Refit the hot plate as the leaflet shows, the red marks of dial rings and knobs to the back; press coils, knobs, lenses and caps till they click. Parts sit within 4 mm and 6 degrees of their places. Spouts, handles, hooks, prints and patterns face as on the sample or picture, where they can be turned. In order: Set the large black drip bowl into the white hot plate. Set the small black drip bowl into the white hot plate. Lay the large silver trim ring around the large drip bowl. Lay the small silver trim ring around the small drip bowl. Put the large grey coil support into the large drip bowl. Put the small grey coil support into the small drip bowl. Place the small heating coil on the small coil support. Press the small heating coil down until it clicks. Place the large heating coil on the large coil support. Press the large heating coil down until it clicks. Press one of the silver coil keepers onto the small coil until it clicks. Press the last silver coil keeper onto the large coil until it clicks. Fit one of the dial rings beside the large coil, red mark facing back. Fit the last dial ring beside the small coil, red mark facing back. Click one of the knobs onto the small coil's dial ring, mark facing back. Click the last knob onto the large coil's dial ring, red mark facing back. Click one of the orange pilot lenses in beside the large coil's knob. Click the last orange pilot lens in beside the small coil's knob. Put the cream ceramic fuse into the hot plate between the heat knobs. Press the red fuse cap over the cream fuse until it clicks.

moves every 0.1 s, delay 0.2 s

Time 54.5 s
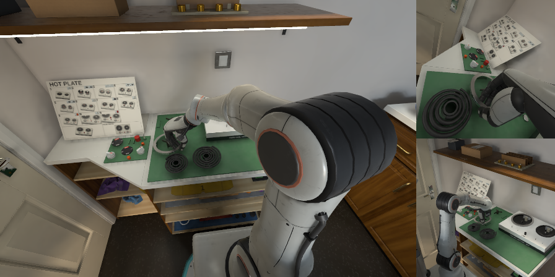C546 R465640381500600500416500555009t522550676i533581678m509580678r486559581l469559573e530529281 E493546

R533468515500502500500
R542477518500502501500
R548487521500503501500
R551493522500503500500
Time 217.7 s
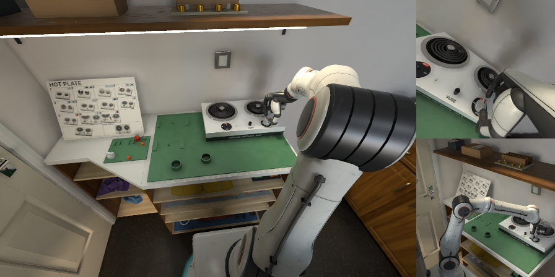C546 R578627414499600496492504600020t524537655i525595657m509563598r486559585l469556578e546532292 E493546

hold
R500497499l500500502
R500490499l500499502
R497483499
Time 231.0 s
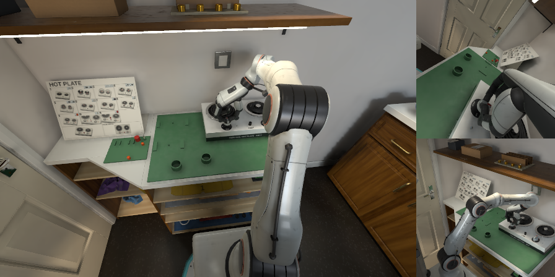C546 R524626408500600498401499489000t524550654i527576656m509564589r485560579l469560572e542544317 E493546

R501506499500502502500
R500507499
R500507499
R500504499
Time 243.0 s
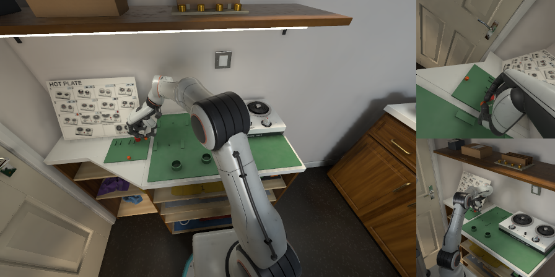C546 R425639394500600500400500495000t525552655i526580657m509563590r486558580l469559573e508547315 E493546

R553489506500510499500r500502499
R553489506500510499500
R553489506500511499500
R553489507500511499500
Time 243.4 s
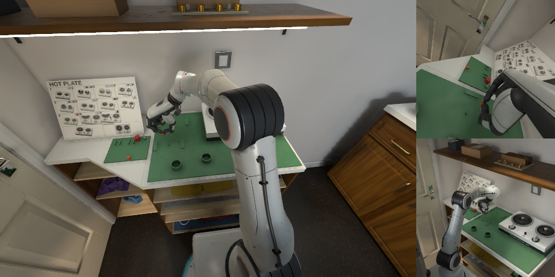C546 R447634397499600500401499511000t525552655i526580657m509564589r486560580l469560572e519540308 E493546

R554488507499510499500
R553489507499510499500
R553489507500511498500
R553489506500511498500
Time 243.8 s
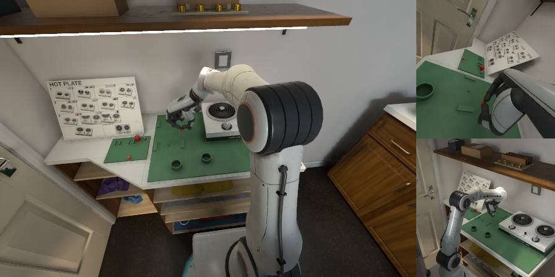C546 R470630400499600500404499527000t525552655i526580657m509564589r486561579l469560572e527535301 E493546

R553489506499510499500
R553489507499510499500
R554489507500510499500
R553489507500510499500
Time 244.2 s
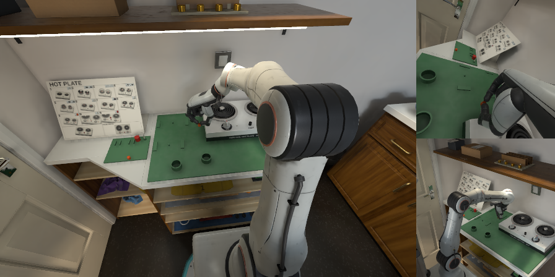C546 R493625403499600499409499542000t525552655i526580657m509564589r486561579l469560572e533533296 E493546

R553489507500511499500
R553490507500511499500
R552492507500510499500
R549497507500510499500
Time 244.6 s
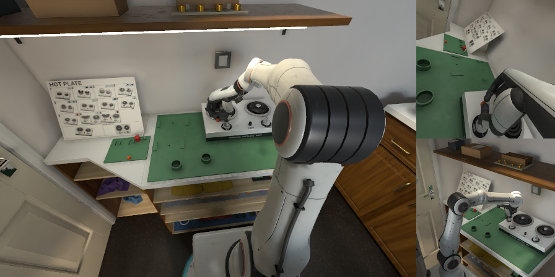C546 R516621406498600499417499556000t525552655i526580657m509564589r486561579l469560572e538532293 E493546

R537510505499508498500
R523522502500505498500
R510523501
R503516500
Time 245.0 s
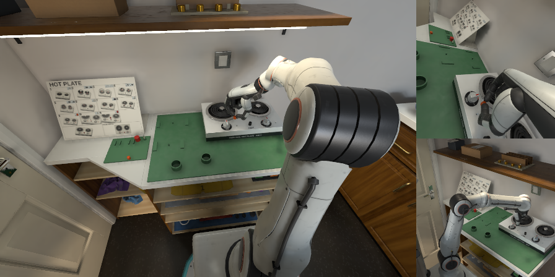C546 R536621409498600499426499568000t525552655i526580657m509564589r486561579l469560572e541532294 E493546

R500508500
R500503499
R500500499500500500500
hold
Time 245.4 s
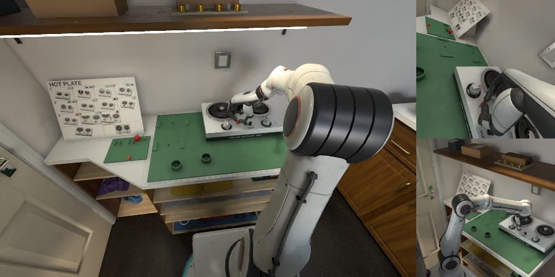C546 R538628410499600499427500569000t525552655i526580657m509564589r486561579l469560572e542533295 E493546

R500499499
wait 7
R499503499500500499500
R499507499
R499509499500500499500
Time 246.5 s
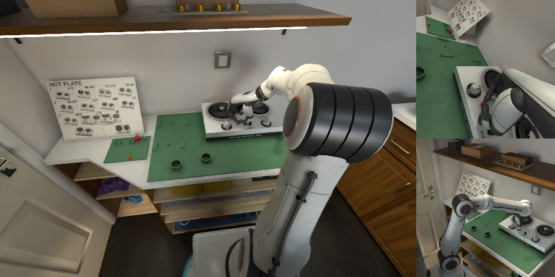C546 R538628410499600499427500569000t525552655i526580657m509564589r486561579l469560572e542533296 E493546

R500507499
Rt500508496i501493497
hold
hold
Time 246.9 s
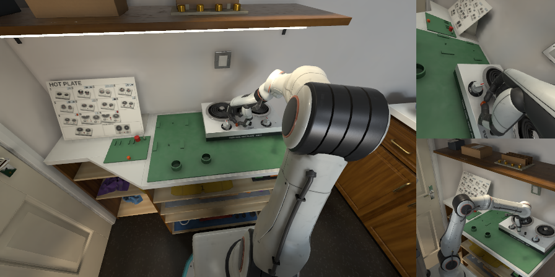C546 R538632410501600499427501569000t524552655i526580657m509564589r486561579l469560572e542533296 E493546

R500496498
R500492498
hold
R500497499
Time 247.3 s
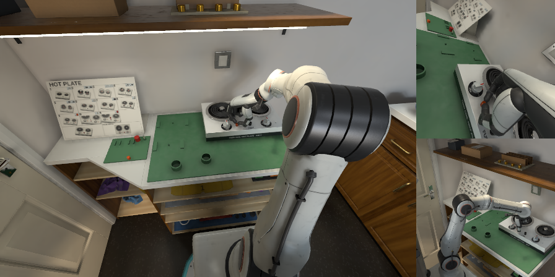C546 R538632410501600499427501569000t524552655i526581657m509564589r486561579l469560572e542533296 E493546

hold
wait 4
R501499500499500503500
R501499500498500506500
R503499501496500509500
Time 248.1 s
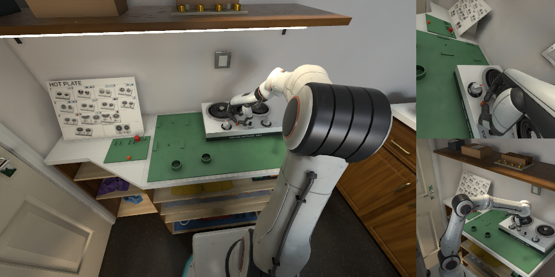C546 R538630410501600499427501569000t524553654i526581657m509564589r486561579l469560572e542533296 E493546

R503500501495500510500
R503501501496500508500
R501502499497500506500
R500504499
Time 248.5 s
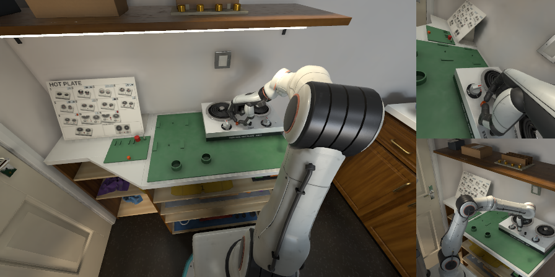C546 R538630410489599494427496569000t524553654i526581657m509564589r486561579l469560572e545535301 E493546

R500505499
R500502499
R500500499
hold
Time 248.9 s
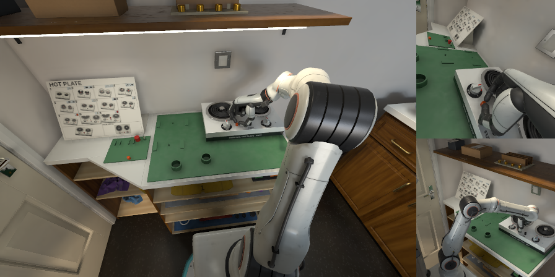C546 R538632410484598491428494569000t524553654i526581657m509564589r486561579l469560572e547537304 E493546

hold
Rt502510496i502490495m500500501r499500500
R500502499t503516492i503484491m500499502r499499501l501499501
R500505499t503520489i504480488m500500501r500500501
R500508499
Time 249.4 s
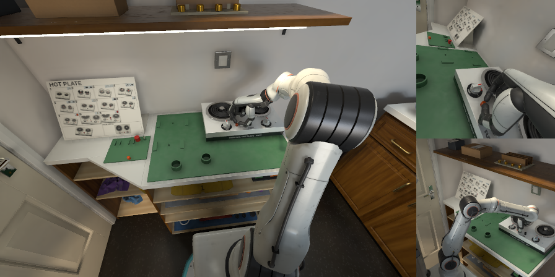C546 R538632410484598492428494569000t524553654i526581657m509564589r486561579l469560572e547537304 E493546

R500510499t503521489r500501499l500500499
R500512498m500500499
R499514498i503479488l500501499
R499515498
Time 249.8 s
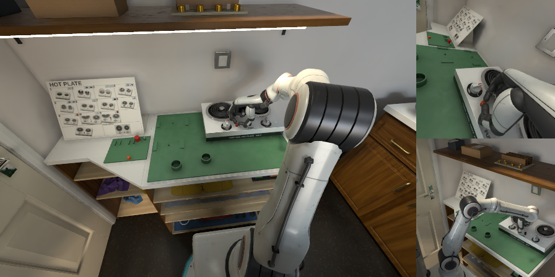C546 R538633410484598492428494569000t524552654i527581657m509564590r486561580l469559573e547537304 E493546

hold
hold
R500502500t503520491i504481489
R500504499t503519492i504481490
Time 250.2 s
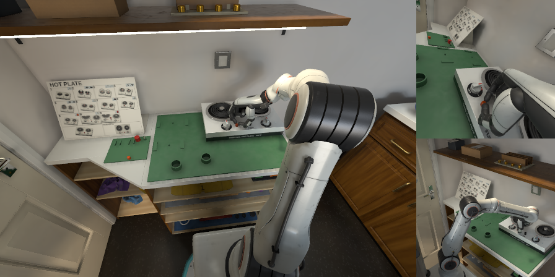C546 R538633411483598492428493569000t524552653i526580657m509564589r486561579l468560572e547537305 E493546

R499501499
R499497499t503518492i504482490
hold
Ri503483489
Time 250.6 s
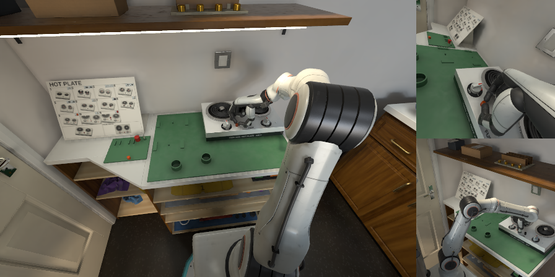C546 R538632410484598492428494569000t524552654i526580657m509564589r486561579l468560572e547537304 E493546

Rt502517491
hold
R499498499
R499497499
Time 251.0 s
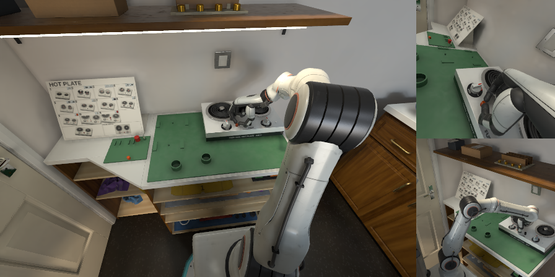C546 R538632410484598492428494569000t524553655i526580658m509564589r486561579l468560572e547537304 E493546

hold
hold
R499496499
hold
hold
R500499499
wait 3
Rt501510495i502490494
R499497499t500502499i500498499
R499496499t500499500i500501500
Rt500498500i500502500
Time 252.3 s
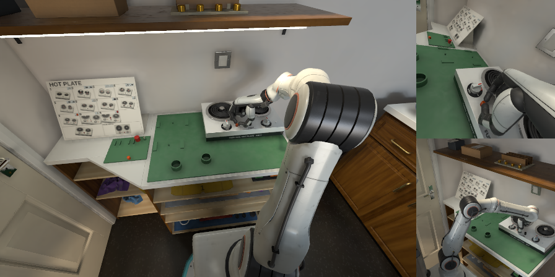C546 R539632410484598492428494569000t524553655i526580658m509564589r486561579l468560572e547537304 E493546

Rt500497500i499503500
Rt500495500i499506499m500498507r500497504l501498505
Rm500499508r500496506l501498504
Ri500503499m500500508r500497509l501497508
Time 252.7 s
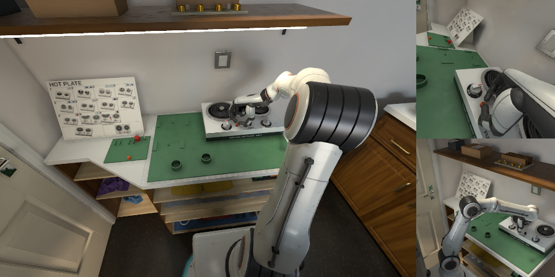C546 R538631410484598492428494569001t524550655i525583658m509564589r486561580l468560572e547537303 E493546

Rm499500509r500499505l500499505
Rm500500503r500500503l500500504
Rm500500503r500500503l501500502
Ri500499500m500500503l501500502
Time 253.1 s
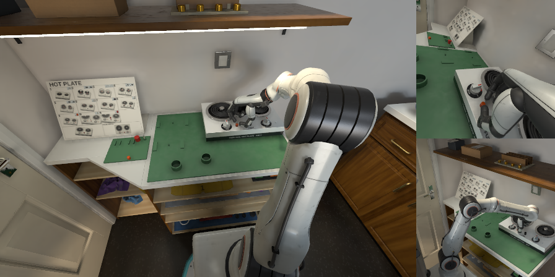C546 R538632410484598492428494569006t524547655i525587657m509562601r486557588l469556580e547537303 E493546

R500496499r500500503l501500502
R500489498m500500503r500500503l500500502
R497481498l500499502
R490474496501499500500
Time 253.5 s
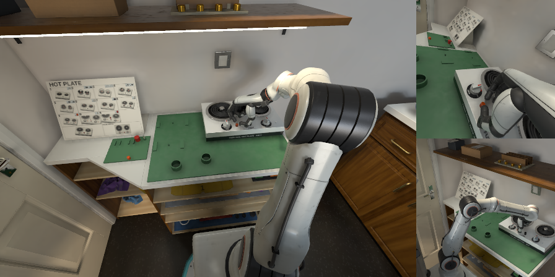C546 R538631410484598491428494569006t524547655i525586657m509562604r486557592l470557583e547537303 E493546

R478476492501498499500l501499501
R462489488501497499500
R452502485501497499500
R449507484501496498500
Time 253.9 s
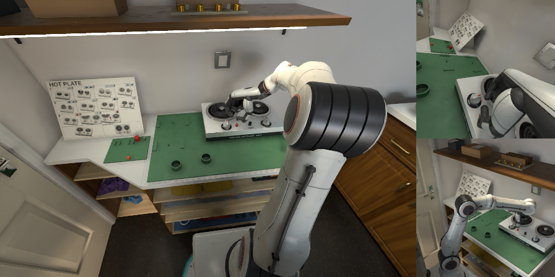C546 R531621408485599493426494567006t524547655i525586657m509562605r486557593l470555585e544534299 E493546

R449506484501496498500
R449506484501496499500
R449506484501496499500
R450506484502496499500
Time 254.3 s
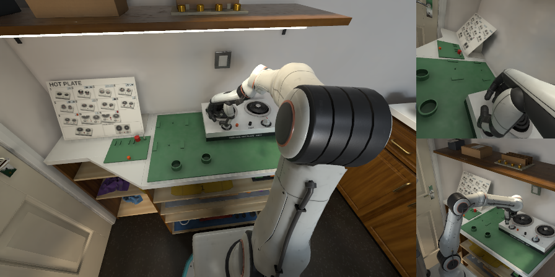C546 R512624403488599493423496564006t524547655i525586657m509562605r486557594l470555585e538531292 E493546

R450506484502496500500
R450506484502496500500
R450506484501497500500
R449506484501497500500
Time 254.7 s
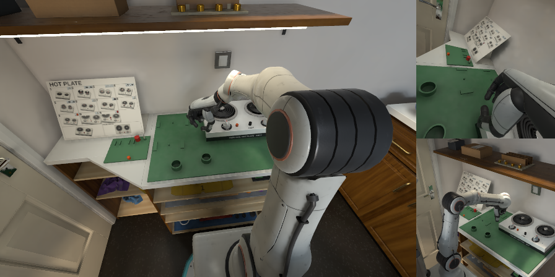C546 R487627395491599494419497558006t524547655i525586657m509562605r486557594l470555585e533530288 E493546

R449506484502496499500
R450506485502496499500
R450506485502496500500
R450506485501496500500
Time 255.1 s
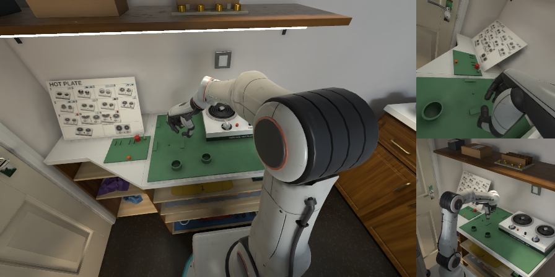C546 R465631389495600495415498553006t524547655i525586657m509562605r486557594l470555585e529530287 E493546

R450506484501496500500
R450506484502497500500
R450506485502497500500
R450506485502496500500
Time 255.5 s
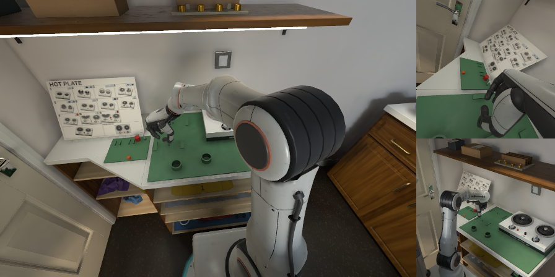C546 R446633383497600496413499549006t524547655i525586657m509562605r486557594l470555585e524531289 E493546

R449507485502496500500
R450506484501496500500
R454507486501496500500
R463512489501497500500
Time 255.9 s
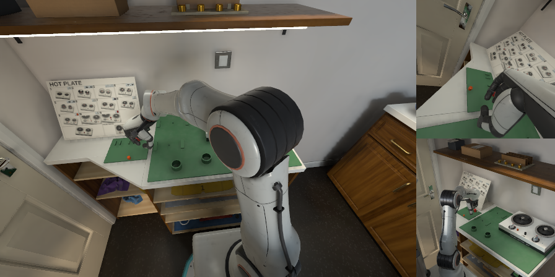C546 R421637376499600498410500543006t524547655i525586657m509562605r486557594l470555585e515534292 E493546

R475516492
R488515496
R497511499
R501505500501500501500
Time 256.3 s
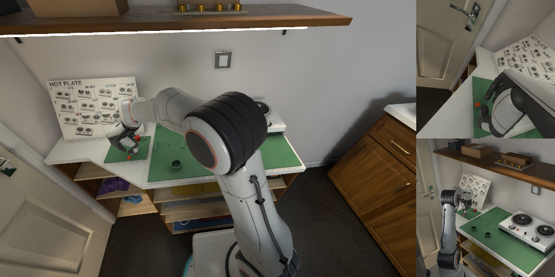C546 R407643372501600499408501540006t524547655i525586657m509562605r486557594l470555585e507538296 E493546

hold
R501499500
hold
hold
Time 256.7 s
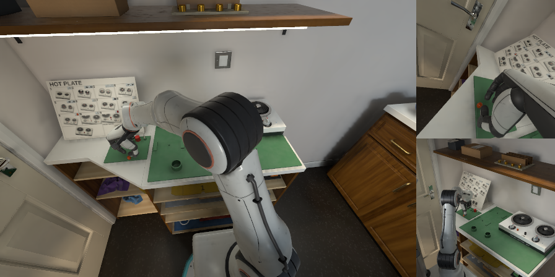C546 R406645372500600500408500540006t524547655i525586657m509562605r486557594l470555585e505538297 E493546

hold
R502499500
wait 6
R500503497
R498508495
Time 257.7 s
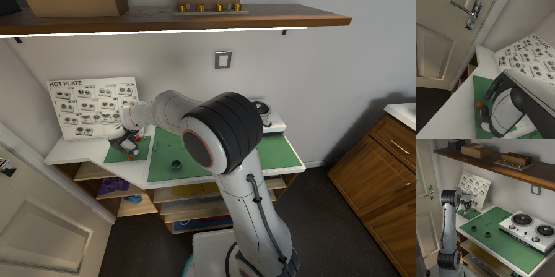C546 R406645372500600500408500540006t524547655i525586657m509562605r486557594l470555585e505538297 E493546

R498511496
R500509498
R501504499
hold
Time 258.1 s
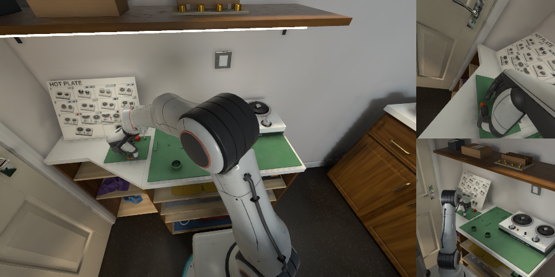C546 R405649371500600499408501540006t524547655i525586657m509562605r486557594l470555585e504539297 E493546

R501499500
Rt500503500i500497500
Rt500505500i500495500
Ri500495500
Rt501504500i501495500
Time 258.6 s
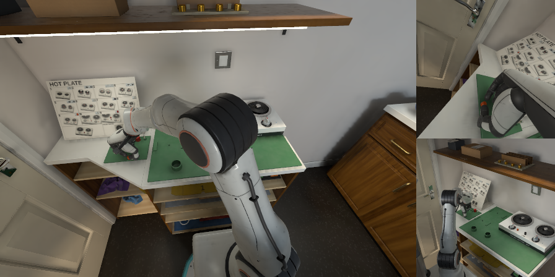C546 R405650371500600500408500540003t524548655i525585657m509562605r486557594l470555585e504539298 E493546

Rt501503500i501495500
Rt500499500i500498500
Rt500501498i500497498r500500499l500500499
Rt501505496i501495496m500500496r500500496l500500496
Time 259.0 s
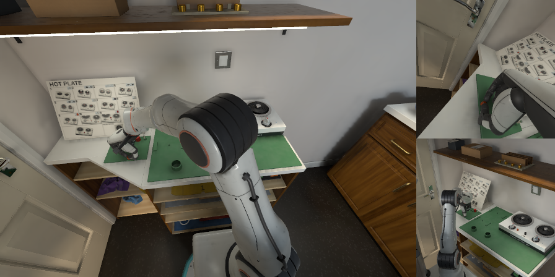C546 R405650371500600500408500540000t524552655i526581658m509562605r486557594l470555585e504539298 E493546

Rt501508496i501493496l501501496
Rm500500495r500500496l501501496
Rm500500495r500500496l501501496
Rr500500496
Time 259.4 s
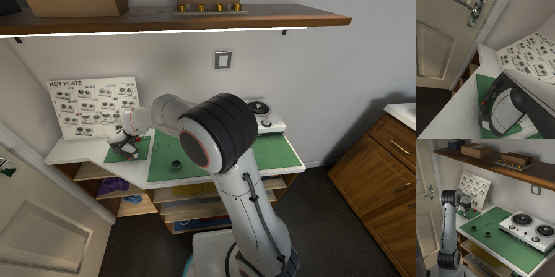C546 R405650371500600500408500540000t524551655i526580657m509562602r486557590l470556582e504539298 E493546

Rm500500496r500501496l501501497
R501497499m500500496r500501496l500501497
R501491499
R503482499m500500496r499501496l500501497
